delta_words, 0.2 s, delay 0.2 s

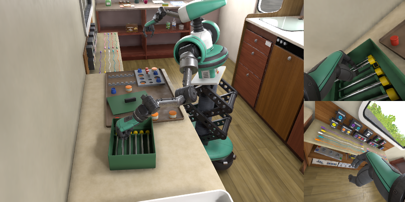R -25 600 1945, 0 100 -1, -97 0 25, 30, tips 15 25 124, 24 69 125, 7 69 125, -10 40 66, -21 39 60. L -130 728 824, -12 99 -1, 99 12 12, 0, tips 15 -38 124, 16 -58 125, 7 -45 62, -10 -42 56, -22 -42 51. Base. Camera 779, 0 54 84, 100 0 0

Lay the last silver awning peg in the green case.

R right 0 open 1t500500500i500500500m500500500r500500500l500500500 L down 19 tipaway 0t501493498i501507498m500500500r500500500l501501500 B500500500
